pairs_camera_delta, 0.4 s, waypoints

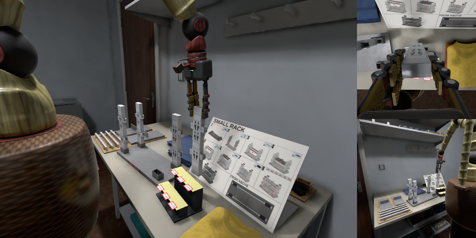R 78 -28 657, 9 93 36, 63 23 -74, 41. Base. Camera 514, 1 -96 -29

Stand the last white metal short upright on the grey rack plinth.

position x=-14 y=-86 z=+31 rotation rx=+0.1 ry=-1.1 rz=-0.3 grip=-11 | base forward=+0 left=+0 turn_left=+0.0
